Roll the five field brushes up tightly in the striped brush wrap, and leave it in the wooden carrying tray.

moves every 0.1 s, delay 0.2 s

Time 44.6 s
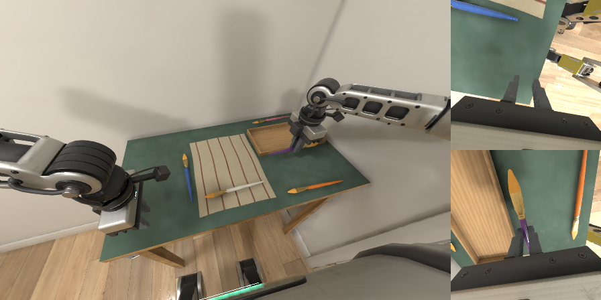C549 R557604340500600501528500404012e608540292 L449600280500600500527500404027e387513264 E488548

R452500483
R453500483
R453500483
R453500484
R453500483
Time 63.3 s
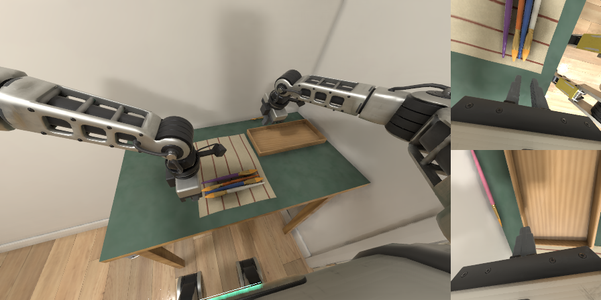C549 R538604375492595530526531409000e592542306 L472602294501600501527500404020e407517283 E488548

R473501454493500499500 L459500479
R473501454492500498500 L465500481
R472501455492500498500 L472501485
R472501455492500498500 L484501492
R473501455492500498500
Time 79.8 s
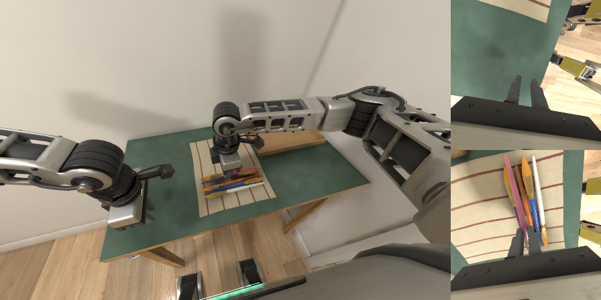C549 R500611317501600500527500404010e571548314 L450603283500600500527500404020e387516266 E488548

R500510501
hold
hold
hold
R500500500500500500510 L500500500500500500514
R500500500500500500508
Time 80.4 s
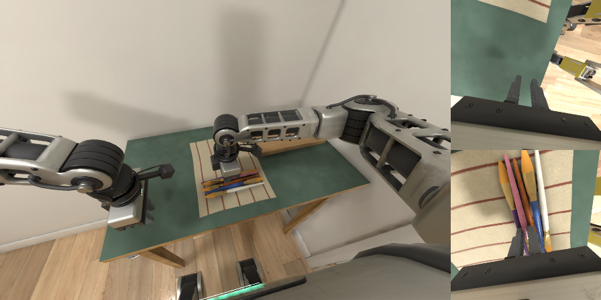C549 R500615317501600500527500404010e571550313 L450603283500600500527500404020e387516266 E488548

hold
hold
hold
hold
R501492499
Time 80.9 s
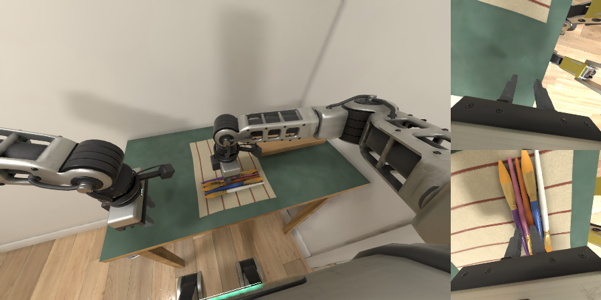C549 R500615317501600500527500404018e571550313 L450603283500600500527500404034e387516266 E488548

R504479498
R516477495 L508501502
R532487490 L523504505
R543497486 L537507508e533503534
R546502484e545493480 L545509510e543504538
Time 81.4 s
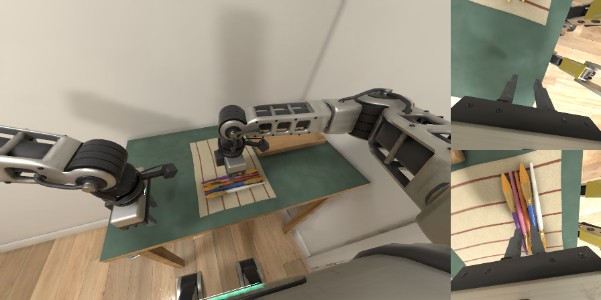C549 R507608315501600500527500404018e579546312 L455603284500600500527500404034e391517271 E488548

R544503484e541492478 L546509510500500500500
R540502486 L543508510
R536502488 L538507509
R530501489 L532506508
R521501492 L522504505
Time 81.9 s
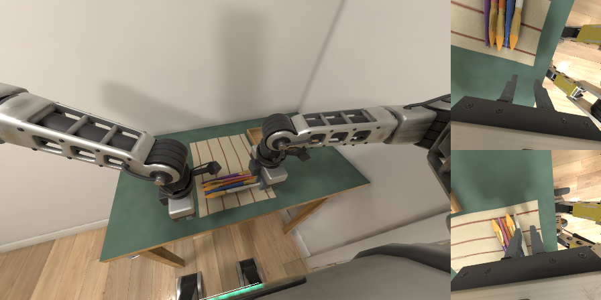C549 R530609307500600500527500404018e601543299 L478608289500600500527500404034e413521288 E488548

L510501502
R502500500 L502500501
hold
hold
hold
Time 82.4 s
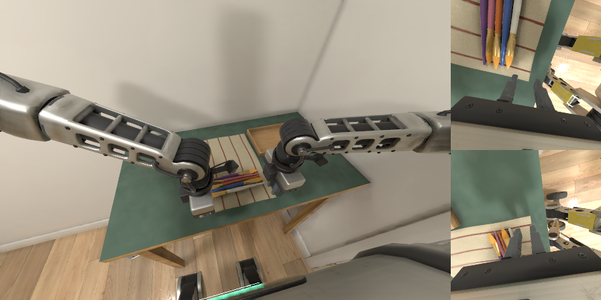C549 R536609305501600500527500404018e606542295 L484609291500600500527500404034e419523290 E488548

R498509499500500500517 L499509498
R498518498 L498517497
R498520498 L498519497
R499516498 L499517498
R499513499 L499513498
R500510500 L500509499
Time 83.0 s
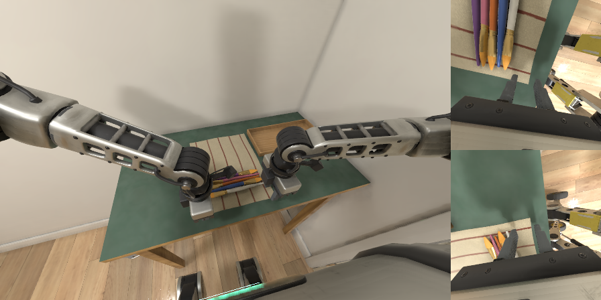C549 R535616304501600500527500404035e604546295 L483617289500600500526500404034e420528291 E488548

L500505500
hold
hold
R500502500500500500465 L500502500500500500466
hold
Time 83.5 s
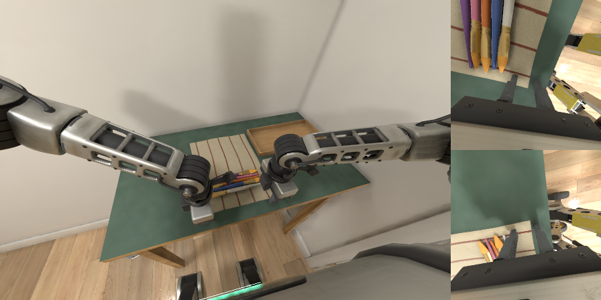C549 R535619304501600500527500404035e604547295 L483619289500600500526500404034e420529291 E488548

hold
R501503499 L499502500499500500500
hold
hold
hold
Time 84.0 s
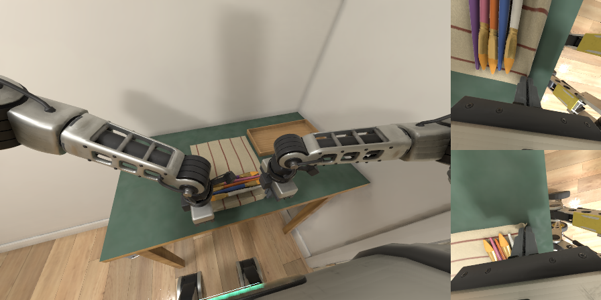C549 R535619304500600501527501404003e604547295 L483619289500600500526500404002e420529291 E488548

R501494500 L499494502
R500486502 L498486505
R498481507 L497481509
R497481510499500500500 L496481511499500500500
R497483513496500499500 L496483513496500499500
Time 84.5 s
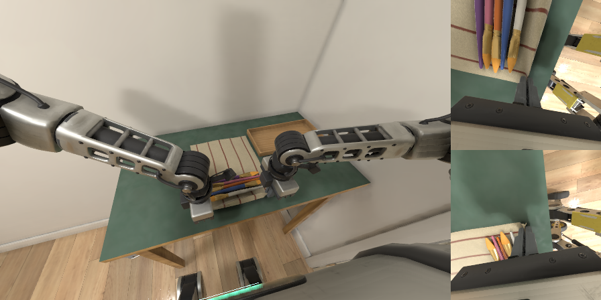C549 R534614306500600500527500404002e604545296 L483614291500600500526500404002e418526290 E488548

R497486515493500498500 L496486514493500498500
R496488516490500497500 L496489515490500498500
R496490516488500496500 L495491516488500498500
R496495517487500496500 L495495517487500497500
R495498518487500496500 L495499517487500496500
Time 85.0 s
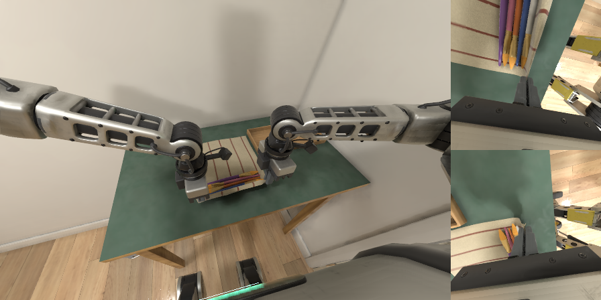C549 R532606313503599488526487404002e598542301 L481607298503599488526488404002e414525288 E488548

R495502517487500496500e476499516 L495502517486500496500
R496505516486500496500e476502514 L495504516486500496500
R496508516486500496500 L496508515486500496500
R496510514487500496500 L496511514487500497500
R497512512489500496500 L496512512488500497500
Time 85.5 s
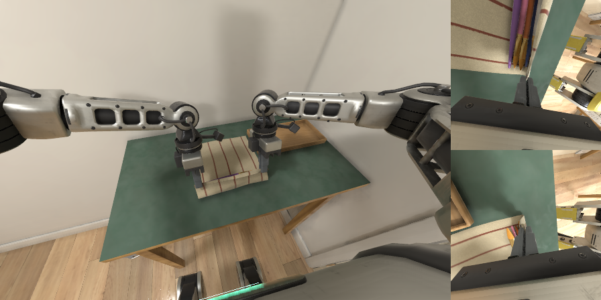C549 R529607323511591460524458412002e585544309 L478608308511591460524459412002e417534290 E488548

R498512511490500497500 L497512510490500497500
R499508507 L498508506
L499503502498500500500
L500500500
hold
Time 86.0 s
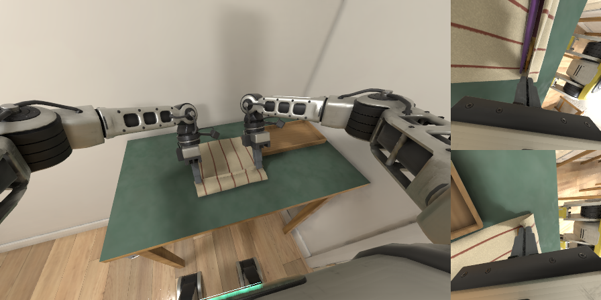C549 R528612327515584448522446419002e575548312 L477612313515584447522445419002e423542291 E488548

hold
R500500500499500500518 L499500500500500500518
hold
hold
hold
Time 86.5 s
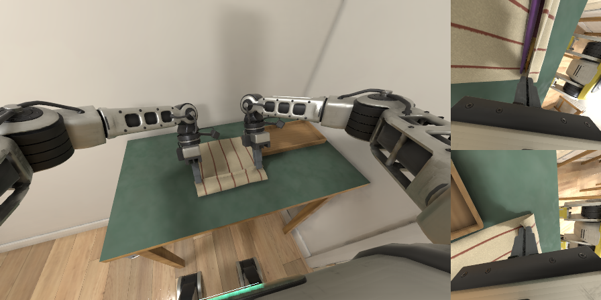C549 R528612327515584447522445419020e575548313 L477612313515584447523445419020e423542291 E488548

hold
hold
R499496504502500500500 L500496504501500500500
R496487513504500501500 L497487514504500501500
R493482524507500502500 L493482524508501502500
R491485534511500503500 L491485533511500503500
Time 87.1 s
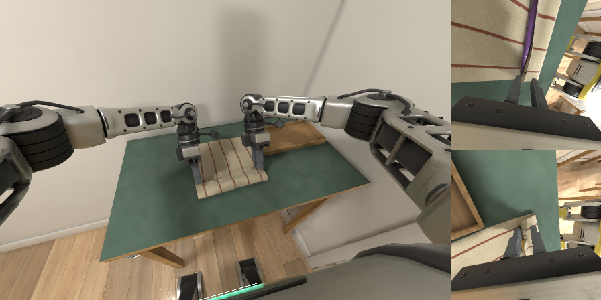C549 R528610329514585450523448418020e575546313 L476610315514585449523447418020e424540291 E488548

R489490539514500504500 L490490539514500504500
R489494540515500504500 L489494540515500505500
R489497540516500504500 L489497540515500505500e510489502
R489501541516500504500 L489501541516500504500
R488505541515500504500 L489505541515500504500
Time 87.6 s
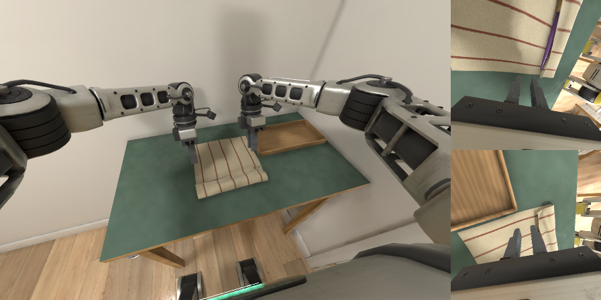C549 R523605348509595469525468409020e569541315 L471605333508595469525468409020e428534293 E488548

R489508540514500504500 L489508540514500504500
R490509537513500504500 L490509537513500503500
R491510532511500503500 L491509532511500503500
R493508524508500502500 L493508524508500502500
R497504512 L497505512
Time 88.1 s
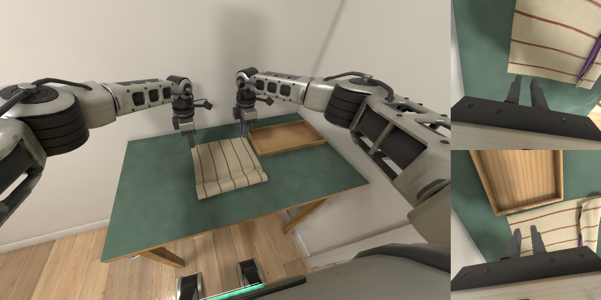C549 R517608369502600495526494404020e560543317 L465609354501600495527494404020e436537294 E488548

hold
hold
hold
R502510501500500500515 L502509501500500500515
R503518502 L504517501
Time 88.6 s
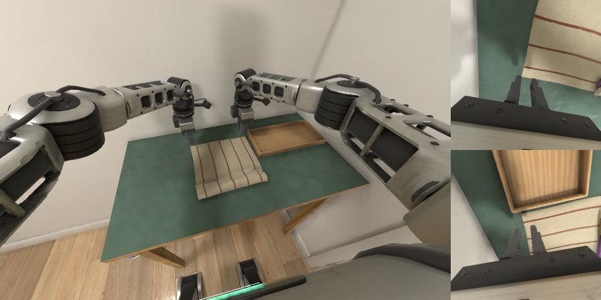C549 R516610373500600500526500404020e558543317 L464610359500600500527500404020e438538294 E488548

R503520502 L504520501
R502516501 L502517501
R502513500 L501513500
R501510500 L501509500
R500505500 L500505500
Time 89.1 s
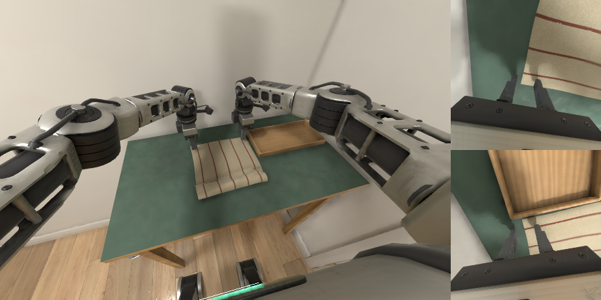C549 R517619374500600500526499404035e556548316 L466619359500600499526499404035e444544294 E488548

L500502500
hold
hold
R500502500500500500465 L500502500500500500465
hold
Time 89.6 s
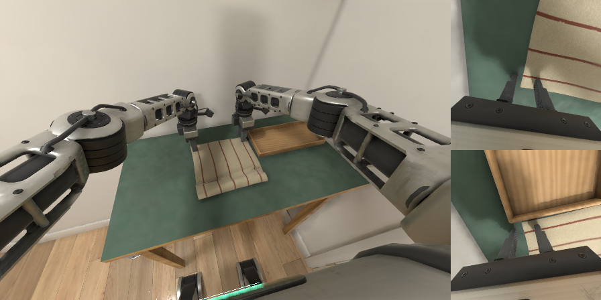C549 R517620374501600500526500404035e556548316 L466620360500600500527500404035e445545294 E488548

hold
R500502501
hold
hold
hold
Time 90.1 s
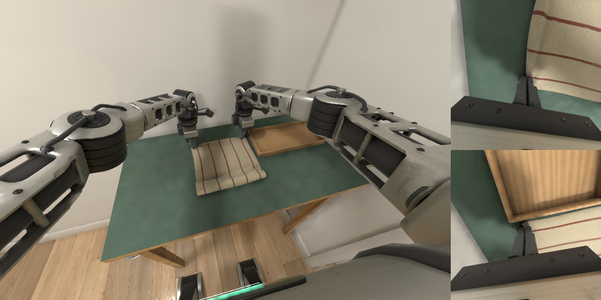C549 R517620374501600500526500404002e555548316 L466620360500600500527500404002e445545294 E488548

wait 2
R502489495 L501489496
R503475490 L502475491
R504465485 L503465485
R505463481 L505463481500500500500
R506463480 L505462480
R506462479 L506462479
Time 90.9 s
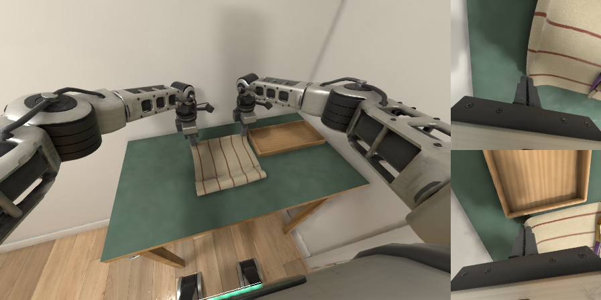C549 R518609369501600500527500404002e567541316 L467609355500600500526500404002e431533294 E488548

R506462479 L506462478
R506464478 L506464477
R506467475 L507467475
R507469471 L508470472
R509472468 L509472469
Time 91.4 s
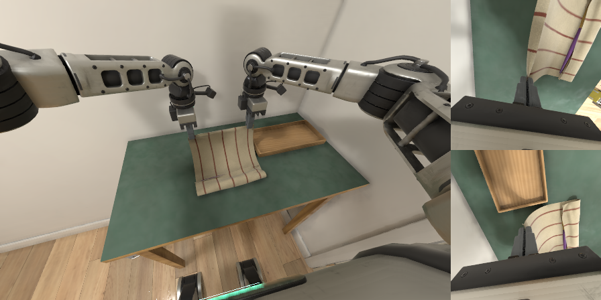C549 R522587356500600500526500404002e580533313 L471587341500600500526501404002e421519290 E488548

R509474467 L509474467e489477490
R510478465 L509478465
R510481463 L510481463
R510485461 L510485462
R511489460 L511489460498500500500
